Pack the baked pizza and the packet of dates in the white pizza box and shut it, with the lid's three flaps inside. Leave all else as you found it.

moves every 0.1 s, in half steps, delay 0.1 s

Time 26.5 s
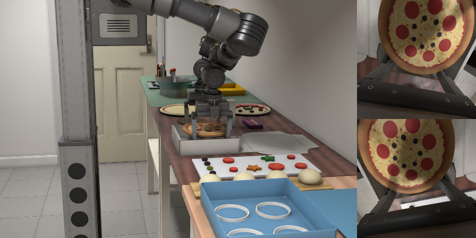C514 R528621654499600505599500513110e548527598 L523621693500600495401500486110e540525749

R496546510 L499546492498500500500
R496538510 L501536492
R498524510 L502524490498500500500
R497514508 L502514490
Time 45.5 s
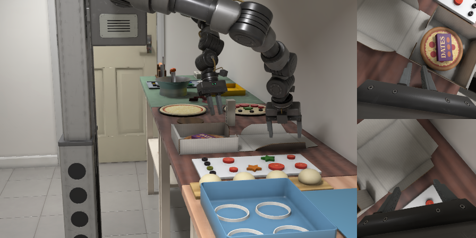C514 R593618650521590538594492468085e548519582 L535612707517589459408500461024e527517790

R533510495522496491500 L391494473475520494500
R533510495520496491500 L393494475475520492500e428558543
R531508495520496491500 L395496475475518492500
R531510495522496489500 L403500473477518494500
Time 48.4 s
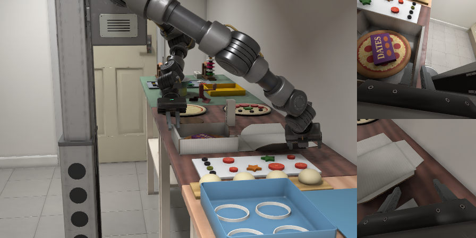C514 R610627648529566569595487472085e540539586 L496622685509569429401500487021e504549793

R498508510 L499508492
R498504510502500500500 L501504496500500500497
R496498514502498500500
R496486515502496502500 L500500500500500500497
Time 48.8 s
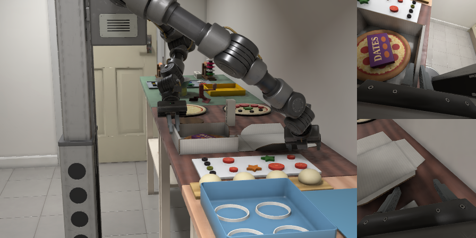C514 R609629650529566569595488472085e540541589 L496624683510569429401500487015e504551790

R493474517502494502500
R490462513499492504500 L500500500500500500497
R486452510499488506500
R483444507497484508500 L500500500500500500497
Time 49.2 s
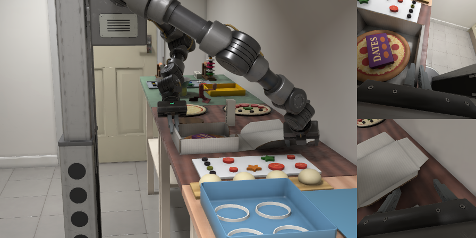C514 R608624653526566571596489475085e541537587 L496624683510569429401500487010e504551790

R476444508497482508500e523442479
R470442508494480509500
R463442506492478513500
R454440507490472515500
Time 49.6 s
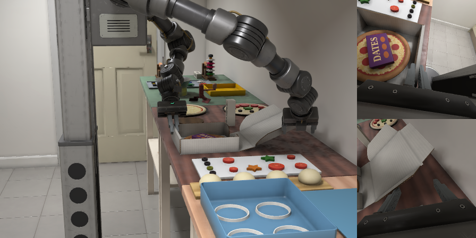C514 R604613654514569571599494487085e546526583 L496624683510569429401500486009e504551790

R444442505490470515500
R436446506490468513500
R430452505488466514500
R424460506486464514500
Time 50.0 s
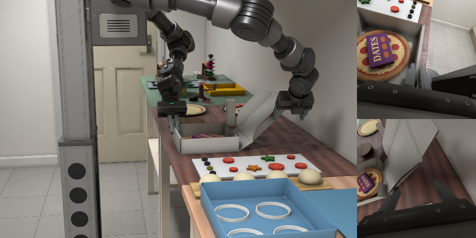C514 R593602655494575566600502507085e550513582 L497624683511569428401501486009e503552790

R418468507486464514500
R414476507486466512500
R412484504488466512500e512458528
R411494502488464512500
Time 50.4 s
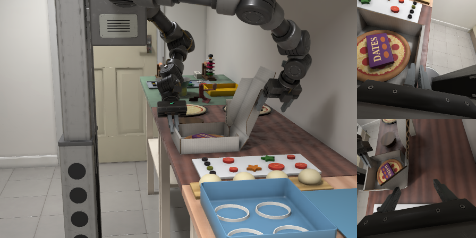C514 R577595656472579554595512530085e552502585 L497624683511569428401501486009e503552791

R411502502490464513500
R411506498492468515500
R416508493491472517500e504510525
R421512486491478521500
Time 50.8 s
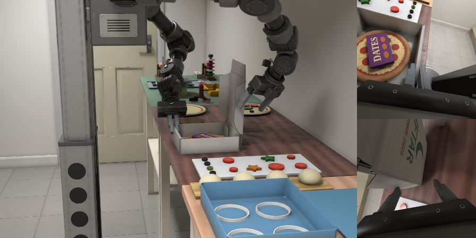C514 R559595656454580539583523551085e554497592 L496624683511569428401501486009e503551791

R426518482492482525500
R428518481492484525500
R434518482493484519500e499528518
R448518484495484505500e495520503
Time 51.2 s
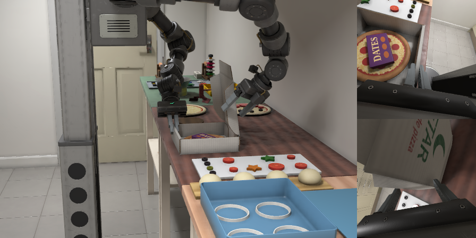C514 R544597653438573527571538560085e555501596 L496624683510569429401500486009e504551790

R460518486500484490500
R465518488501482478500
R469518491502482472500
R474516496503482470500
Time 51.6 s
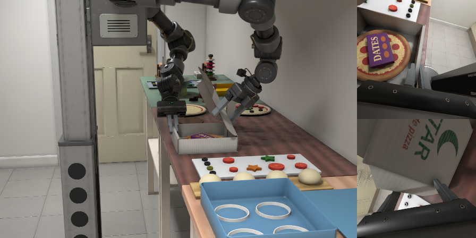C514 R536601650440577520566534567088e554502594 L496624683509569428401500488009e504551791

R478514497505484470500
R482510499504486476500e496504485
R486506500502488484500e494510485 L507500497502498500500
R498500500499492496500
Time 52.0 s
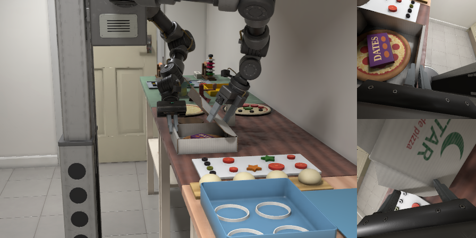C514 R532604649456588517565518574085e554501590 L496624683509569428401500488009e504551790

R506494501497496506500 L506500499500498500526
R514488502492498511500
R518484503490496515500
R518484503489496517500 L500498502
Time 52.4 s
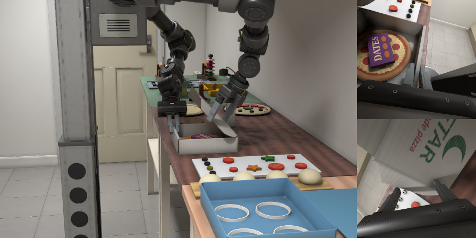C514 R533602649454588514562520576085e554501592 L496624683509569428401500487020e504551790

R518484503489498517500 L497494506
R514486502492498513500 L497482518
R508490501495498507500 L495470532
L497458548502502500500
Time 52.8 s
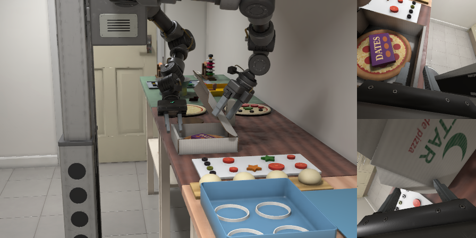C514 R537599649445583507557532575085e555499600 L496622684509569428401500487035e504550792

R500498500 L497452556504506501540
L508456562506512503540
L520464564509520506540e520424542
L532474564513528510540e536416526
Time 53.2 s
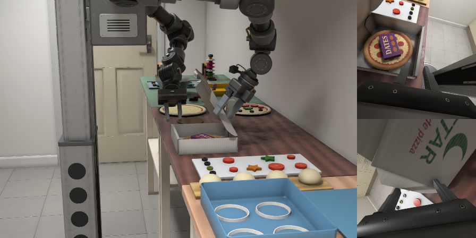C514 R537599649444583506557533575085e555499601 L496614695506571430400500491037e503539802

L540478567515534510533e549410510
L544482570516534513500e555408499
L542482569516534513500
L540480567517534511500
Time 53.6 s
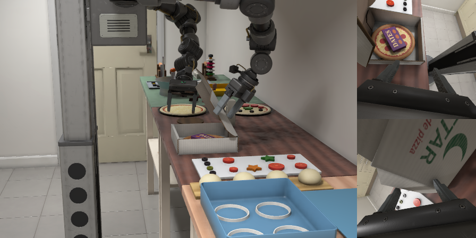C514 R537599649444583506557533575085e555499601 L503609709487577437401493511085e511522806

L539482563517532511500
L531486549513526508500e524464488
L521492534509518506500e511488492
L512496516
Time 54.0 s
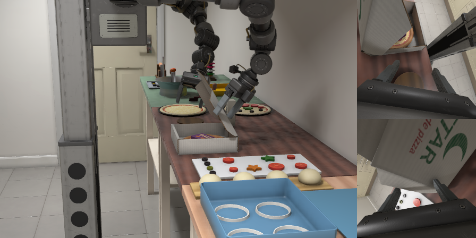C514 R537599649444583506557533575085e555499601 L511605721470581450406484530085e518510803

hold
L500500500
hold
hold
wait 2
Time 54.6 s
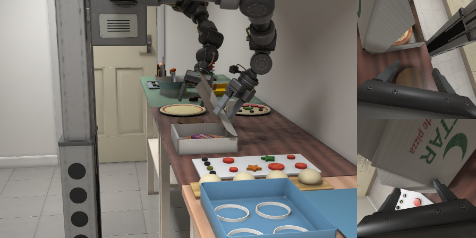C514 R537599649444583506557533575085e555499601 L512605723467582453407483534085e518510803

R498500502
hold
hold
R498500500
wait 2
L508496501504508503500
L520492501507516507500
L534486501511524510500
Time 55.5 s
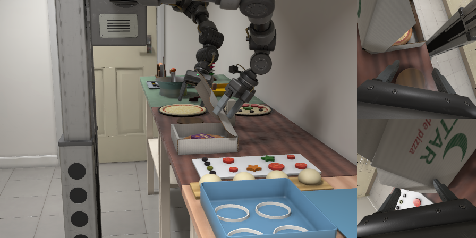C514 R537599649444583506557533575085e555499601 L513604723466582454408482535085e519509802

L542484503512532512500
L548480503514536514500
L549480498514532514500
L550476478513524510500
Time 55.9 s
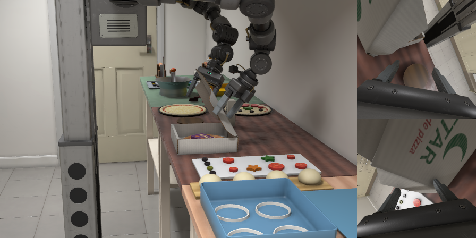C514 R537599649444583506557533575085e555499601 L522601724449581471421470553085e534502783

L550476455509516506500
L536484437504508503500
R498500500500500502500 L521494428e525500431
R498498500497502504500 L503502440500498498500
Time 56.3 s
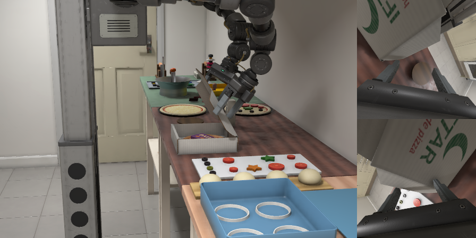C514 R537599649444583506557533575085e555499601 L530597716444580480428464559085e541500770

R496496499495506503500 L493506456503496496500
R496498501493514495500 L486508473507488491500
R493500505490520486500 L488508484514480486500
R491504509486526484500 L492506489519472485500
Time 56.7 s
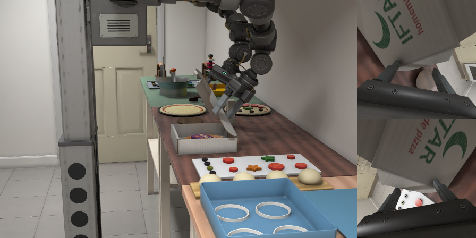C514 R537598649444583506560536572086e555499600 L530598706446582481425464555085e542502764

R490504511484532485500 L492506489518468489500
R492504513483536489500 L494506489519466493500
R494504513481536493500 L496508489518464499500
R496504514480536499500 L496508487520464503500
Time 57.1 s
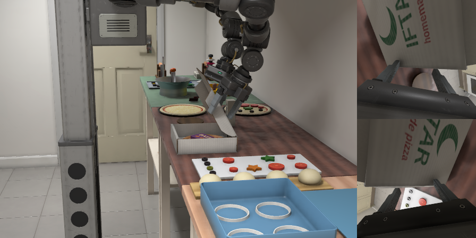C514 R535599651455589508577534554086e555500596 L529599704458589482412466533085e542502766

R498504516481536503500e500506512 L498508488517466507500
R498504514485530504500 L498506488515470508500
R498504510489522504500 L500506490511478508500
R499504506493512503500 L499506494505488507500
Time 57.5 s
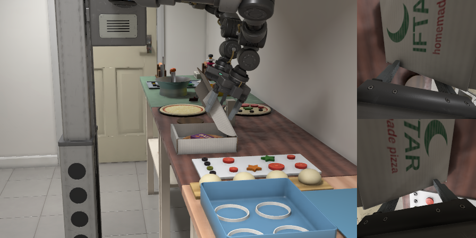C514 R534599653457590507587539530086e555501597 L528599702461591483408462508085e542504765

R499502504
hold
R500502502500502502500
hold
hold
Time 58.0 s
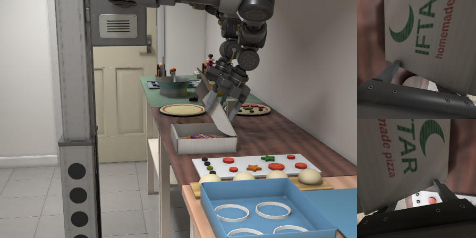C514 R534600653457590507588540524086e555502598 L528599701461590483408461502085e542505765

hold
R496508501501500496500 L492510499501500496500
R490512500500500488500 L488516498502500488500e500502498
R482520499501500478500 L480522497503500480500
R478524499503500470500 L476528496502498474500
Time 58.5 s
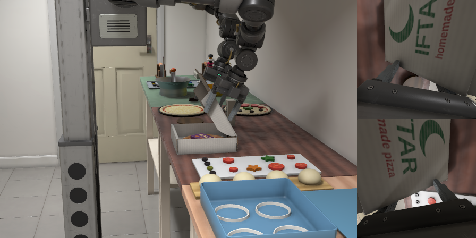C514 R533601653461592507590536524086e555502597 L528600701465592484406465502085e542505765

R478528499505502468500 L476532496503498470500
R480530501505502466500 L478534497503500468500
R482530501503500468500 L480534497505500468500
R484530501503500468500 L482534497503500470500
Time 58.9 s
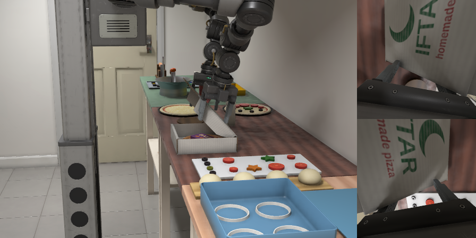C514 R529605653483598510596514525086e554506595 L523605701487598486401487501085e542508764

R486532502503500468500 L484536498503500470500
R486532500505500468500 L486536498503500470500
R488526500504500474500e495532530 L488530498504500476500
R492518501503500480500 L490522498502500484500
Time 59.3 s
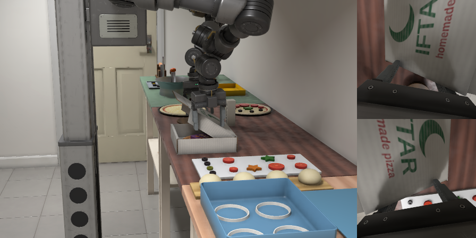C514 R526611653507599512596490525085e553513600 L521611701511599489401512501085e542515756

R496510497 L494514501499500492500
R499504492 L497506508498500500505
R502498486 L495500517499498506500
R502498484499500504500 L494496523501496508500e500484526
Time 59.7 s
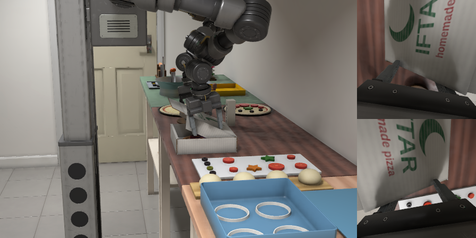C514 R525614652516598513595481525085e553516603 L520613701520597489402521501085e542519752

R502496488499498508500 L492484523501492516500
R501494494498496512500 L491472519502488525500
R500494500498494516500 L490464515503486531500
R500492502495494519500 L489458508503484533500
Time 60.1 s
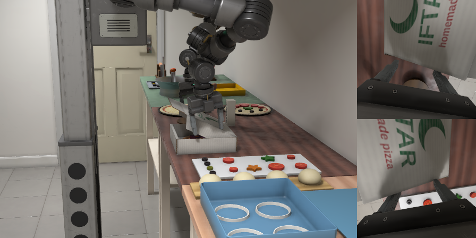C514 R525613649511599513595486526085e553514598 L518611705511599491401510496090e542514758

R499492504495494521500 L489456506503484533500
R499490504495494521500 L487456504505484535500
R500492502495494519500 L484464498505484535500
R500494502495494517500 L479474491503482535500
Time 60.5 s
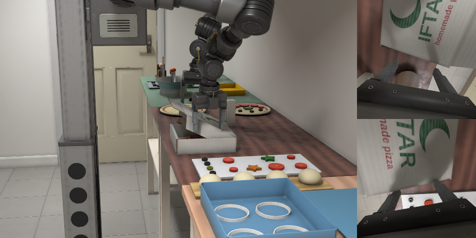C514 R525611650497599510595500531085e553511597 L516602707489599493402488485090e542505762

R500494502498494516500 L476482488503482535500
R500492502498494516500 L474486486503484535500
R500492502498496514500 L472490485503484535500
R499494504498496512500 L472492483503484535500
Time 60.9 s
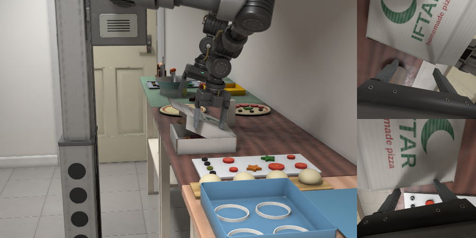C514 R525610650485599507593512535085e554509597 L511597704466594492410465473090e542504763

R500496502499498508500 L470494483505482535500
R500496502497498506500 L468498483505484535500e497524495
R500498500497498504500 L472500485504486529500e497522495
R500498500499498504500 L478502488501488522500e496522499
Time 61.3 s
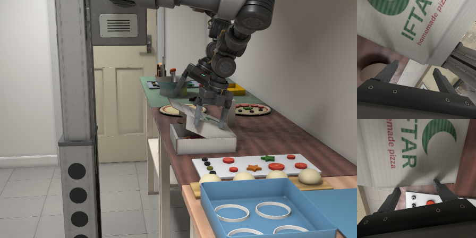C514 R525609651478598505591518536085e554508598 L505596701445583489425446462090e542509763

R500500500 L485502494500492514500
L492502497
L498500500502500502500
hold
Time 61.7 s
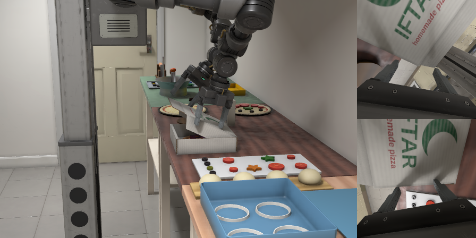C514 R525609651477597504591520537085e554508598 L502596699437576486434438458090e541512763

L500500500500500500500
hold
hold
R497500504498506502500 L497504495496504501497
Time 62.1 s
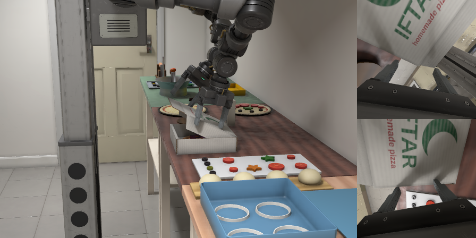C514 R525609651477597504591520537085e554508598 L502597699436576487434438457090e541512762

R497502508498510502500 L494508489492508501500
R496502512496512501500 L492512485490510498500
R496502512496512501500 L492514485491510494500
R496500512500510502500 L492514485492508487500
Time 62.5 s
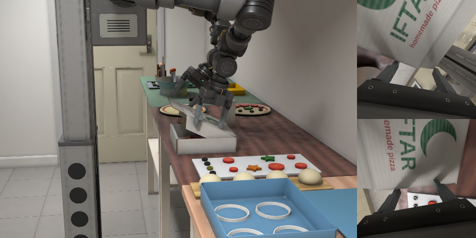C514 R525609652476597504592522532085e554508599 L501598698436575487433436463087e541513761

R496500512502508502500 L492514485495504479494
R496500512502506502500 L492516485496502471500
R498500514502506500500 L492518485499500469494
R496500514 L494520485499500467500
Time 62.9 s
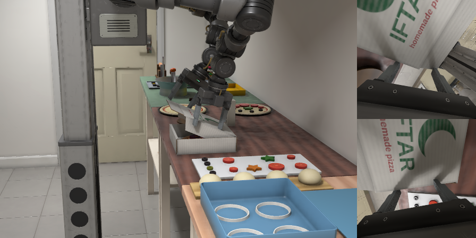C514 R525610652478598502593520530086e554509600 L500601698446583489424446464081e541513760

R496502514504508501500 L496518485499498467493
R496502514504508501500e500502502 L498518486499498467500
R496502514504508501500e499502504 L500518486499498467490
R496500514502508500500 L502518486499496469500
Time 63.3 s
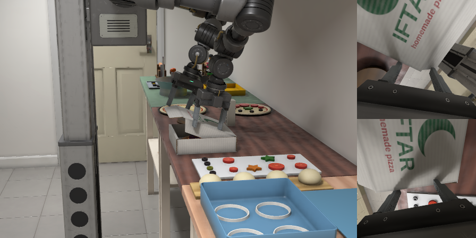C514 R524611651481598503594517530086e554509601 L499604698465593491415465461070e542514756

R498500516502508500500 L502518486498496471490
R496502515504508501500 L506516487498494471500e503508454
R496502515504510501500 L504514485500492474491e505510452
R496502514504510501500 L508512485499488478500e501512456
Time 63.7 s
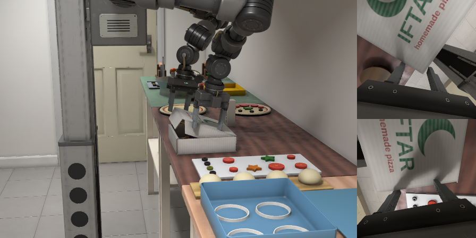C514 R524611651485599503594514531086e554510602 L499608698484599493412483456056e543516749

R498502516504508501500 L506512485499488482500e498516461
R496504515504508499500 L508516487496488485500e495514469
R494508515505508495500 L506520487496490485500e494522475
R492514515506508489500 L504528486496494485500e492528474
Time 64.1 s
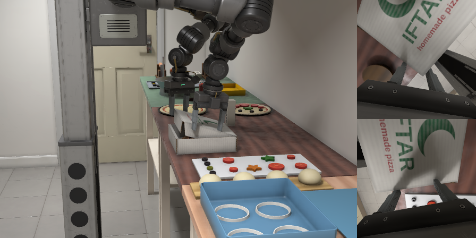C514 R524612651489599504595510530086e554511602 L500610698497600495415495448049e543518741

R490518513506506485500 L502532486496498485500
R490518513506506487500 L500532486496500487500
R492516513506506489500 L500526486495500491500
L502516486495500495500
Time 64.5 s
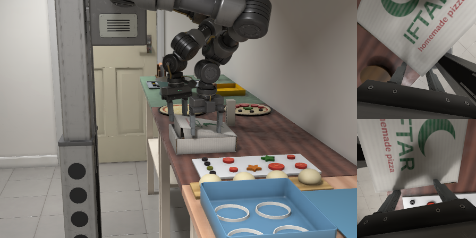C514 R523616651501600505595497530085e553515604 L500616698507600496416504446050e541523734

hold
hold
hold
R496498512503500505500 L500500488495498503513
R497496508503496507500 L497498491495494505500
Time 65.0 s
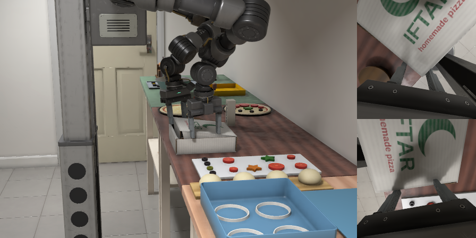C514 R523617651505600506595494529085e553516605 L500618698509599497416506446049e540525733

R497496504503490509500 L493496495494492509500
R500496498503488509500 L491492503494492509500
R503498496502490510500 L490480511495494507500
R503502496500494510500 L494470515497496506500
